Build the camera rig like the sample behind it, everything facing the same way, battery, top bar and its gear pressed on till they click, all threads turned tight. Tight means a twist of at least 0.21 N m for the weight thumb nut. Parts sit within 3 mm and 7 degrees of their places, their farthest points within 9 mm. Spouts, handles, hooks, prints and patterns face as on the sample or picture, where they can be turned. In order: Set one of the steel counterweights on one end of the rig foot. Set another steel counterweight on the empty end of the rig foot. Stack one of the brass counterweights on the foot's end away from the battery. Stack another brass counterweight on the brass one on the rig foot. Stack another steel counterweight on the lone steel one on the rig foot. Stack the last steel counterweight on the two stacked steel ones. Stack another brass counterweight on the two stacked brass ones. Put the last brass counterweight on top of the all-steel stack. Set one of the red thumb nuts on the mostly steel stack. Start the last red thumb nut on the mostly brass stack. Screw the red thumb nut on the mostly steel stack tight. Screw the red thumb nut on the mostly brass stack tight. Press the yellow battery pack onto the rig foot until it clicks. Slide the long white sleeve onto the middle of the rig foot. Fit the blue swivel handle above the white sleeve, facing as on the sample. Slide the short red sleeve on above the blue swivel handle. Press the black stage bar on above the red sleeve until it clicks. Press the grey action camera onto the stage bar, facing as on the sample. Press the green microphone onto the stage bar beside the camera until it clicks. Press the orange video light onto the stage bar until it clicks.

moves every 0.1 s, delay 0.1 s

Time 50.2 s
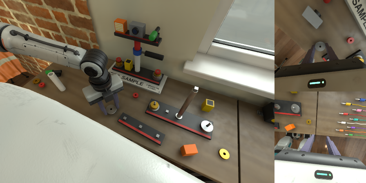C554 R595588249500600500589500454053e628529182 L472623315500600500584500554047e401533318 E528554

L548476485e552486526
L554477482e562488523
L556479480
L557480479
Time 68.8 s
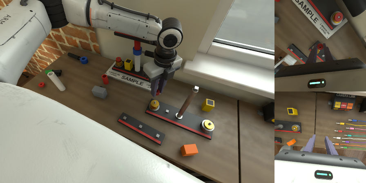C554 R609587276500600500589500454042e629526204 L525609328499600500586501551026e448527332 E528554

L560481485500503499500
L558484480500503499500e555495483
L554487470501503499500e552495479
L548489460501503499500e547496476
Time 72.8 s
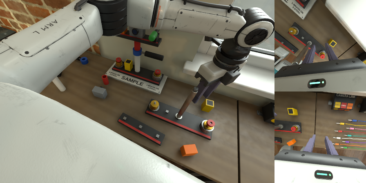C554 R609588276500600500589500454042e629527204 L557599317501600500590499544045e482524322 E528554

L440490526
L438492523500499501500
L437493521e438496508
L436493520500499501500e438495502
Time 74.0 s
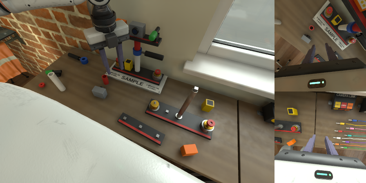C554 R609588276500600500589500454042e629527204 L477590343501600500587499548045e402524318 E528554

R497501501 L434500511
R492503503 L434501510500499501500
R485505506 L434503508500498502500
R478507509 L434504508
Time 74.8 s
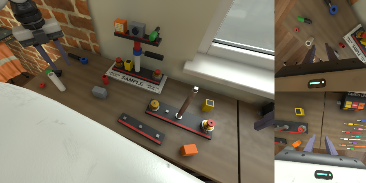C554 R595592282500600500589500454042e628528215 L415593350501600500586499552045e375534287 E528554

R461515521 L439522501e492509477
R464515519 L442528500e494506482
R471515516 L451534499500499501500e496503487
R477515512 L465537498e498502492
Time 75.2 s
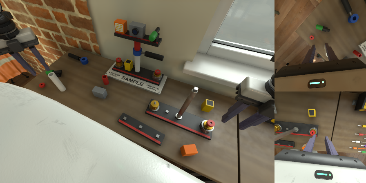C554 R580599290500600499589499454042e623530231 L391601351501600500585499553045e371537278 E528554

R484514509 L480533499e499501496
R491512505 L490526500
R497509502 L497517500
R499503501 L500506500
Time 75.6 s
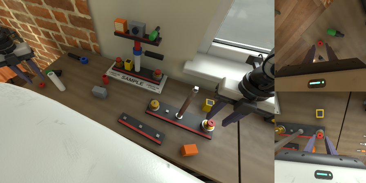C554 R571605295500600499589499454042e619533238 L377616350500600499584500554045e371537276 E528554

hold
hold
hold
L500506501
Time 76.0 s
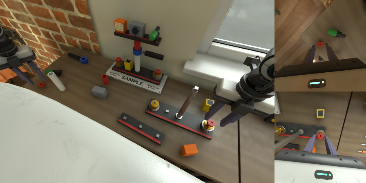C554 R570606295500600500589500454042e619533238 L377618350500600500584500554045e371537276 E528554

L500513501
L500516501
L500515500
L500510500
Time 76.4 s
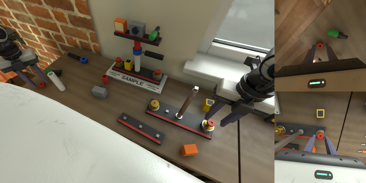C554 R570606295500600500589500454042e619533238 L377622350500600499584500554045e371537278 E528554

L500505500501500500460
L500502500501500500460
L500500500500500500460
hold
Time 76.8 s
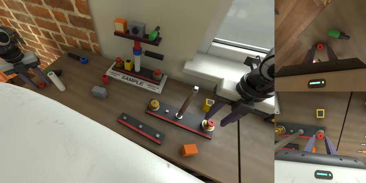C554 R570606295500600500589500454042e619533238 L377625350500600500584500554043e371537278 E528554

L500500500500500500468
L500500500
L501499500
L505495502
L512491505500499500500
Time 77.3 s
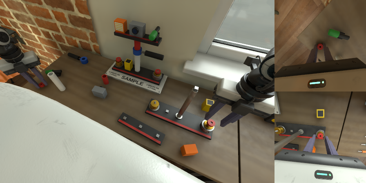C554 R570606295500600500589500454042e619533238 L378625350500600500584500554025e371537278 E528554

L526487510
L539484513500499500500
L549481515500498500500
L557480515500497500500
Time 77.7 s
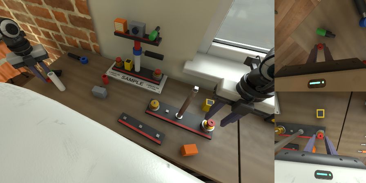C554 R570606295500600500589500454042e619533238 L391619355500600500583500556025e373536282 E528554

L561481513500497500500
L561482509500497499500
L562483502499497499500e516491526
L562484495500496499500e517490525
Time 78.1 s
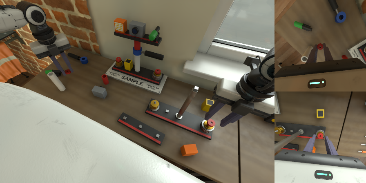C554 R570606295500600500589500454042e619533238 L417611360500600500580500559025e378533294 E528554

Re501499500 L561487485500496500500e515490520
L559490477500496499500e516492517
L556493471500496499500
R500500500 L555495467499496499500
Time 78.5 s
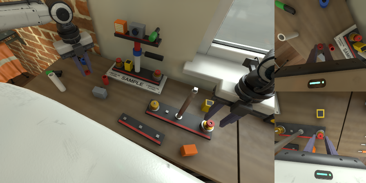C554 R570607295500600500589500454042e619534238 L441607354499600501577500563025e386530304 E528554

L555498466499496499500
L556500467499496499500e531489526
L557501469499496499500e537489528
L558500472500496499500e545492529
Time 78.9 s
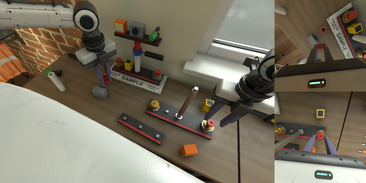C554 R570606295500600500589500454042e619534238 L469605338499600500573500568025e396526314 E528554

L560502473500496499500e551493528
L560503475500497499500e557495525
L559504477500497499500e559498520
L558504479500497499500e560497514
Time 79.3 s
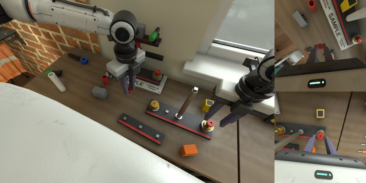C554 R570607295500600500589500454042e619534238 L492606328499600500570500572025e419523327 E528554

Re500497500 L551505482
L543505486500499499500
L531507490
L520507494
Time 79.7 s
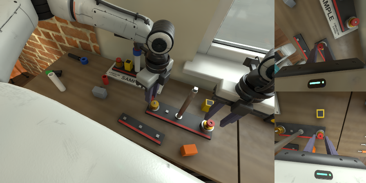C554 R570606295500600500589500454042e619533238 L516608319499600500568500574025e443522331 E528554

L509504498
L502501500
hold
hold
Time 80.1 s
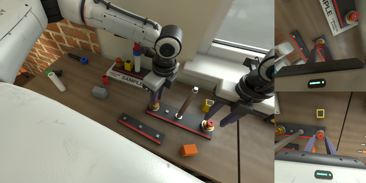C554 R570606295500600500589500454042e619533238 L519610318500600500567500574025e448524331 E528554

L500501501
L500503501500499500500
L500505500
L500507500
L500508500
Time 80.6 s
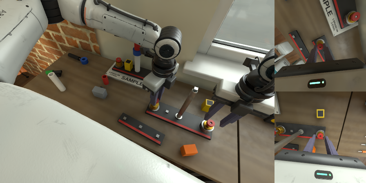C554 R570606295500600500589500454042e619533238 L519611318500600500567500574025e448524332 E528554

L500508500
L500505500
hold
L500501500
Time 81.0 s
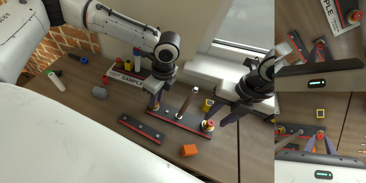C554 R570606295500600500589500454042e619533238 L519614318500600500567500574025e448526332 E528554

hold
R500501500
R501506500
R501512500
R501515500
R500515500
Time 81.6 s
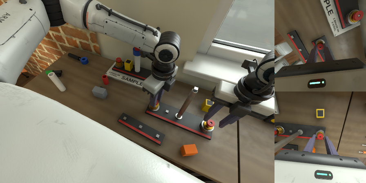C554 R571609295500600500589500454042e619534238 L519614318500600500567500574025e448526332 E528554

R500511500
R500505501500500500460
R500502501500500500460
R500501500500500500460
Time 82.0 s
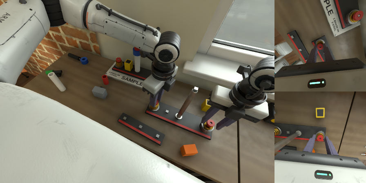C554 R571614295500600500589500454042e618537238 L519614318500600500567500574025e448526332 E528554

hold
R500500500500500500467
hold
R500500500500504500500 L500501500500504500500
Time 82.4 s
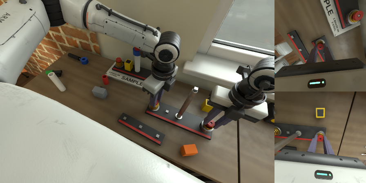C554 R571614295500600500589500454025e618537238 L519614318500600500567500574025e448526332 E528554

R500500500500523500500 L500501500500523500500
R500500500500544500500 L500501500500544500500
R500500500500553500500 L500501500500553500500e500501500
R500500500500555500500 L500501500500555500500
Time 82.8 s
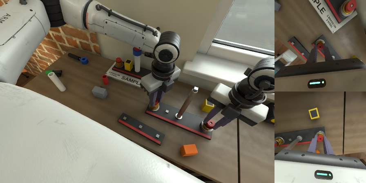C554 R571614295500600500568500427025e619537238 L519614318500600500588500548025e448527332 E528554

R500500500500555500500 L500501500500555500500
R500500500500555500500 L500501500500555500500e500500500
R500500500500555500500 L500501500500555500500
R500500500500555500500e500499500 L500501500500555500500
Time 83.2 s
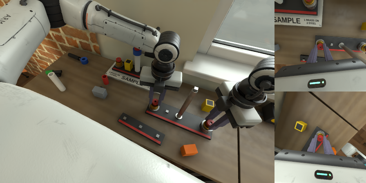C554 R571614295500600500492500400025e619539238 L519614318500600500595500469025e448527332 E528554

R500500500499555500500 L501501500500555500500
R500500500499555500500 L501501500500555500500e501500500
R500500500500555500500 L501501500500555500500
R500500500500555500500 L501501500500555500500
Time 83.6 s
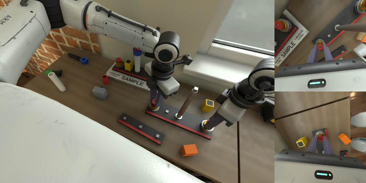C554 R571614295500600500421500439025e619539238 L519614318500600500541500409025e448527332 E528554

R500500500499555500500 L501501500500554500500e500498500
R500500500499555500500 L501501500500554500500
R500500500500555500500 L501501500500555500500
R500500500500556500500 L501501499500555499500
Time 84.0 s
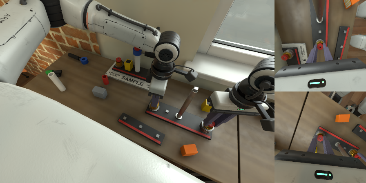C554 R571614295500600500402500518025e619541238 L519614319500600500460500408025e448527332 E528554

R500500500499556500500e500500500 L501501499500554499500e499499500
R500500500499555500500 L501501499500554500500
R500500500500555500500 L501501499500555500500
R500500500499555500500 L501501499500555499500e499501500
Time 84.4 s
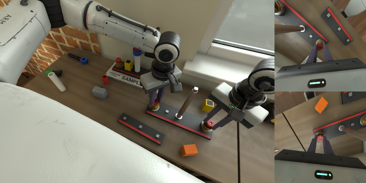C554 R571614295500600500448500585025e619542237 L519614319499600500406500467025e448527332 E528554

R500500500499555500500 L500501499500555499500
R500500500500551500500 L500501499500554500500
R500500500500532500500 L500502499500554500500e500500500
L500502499499555500500
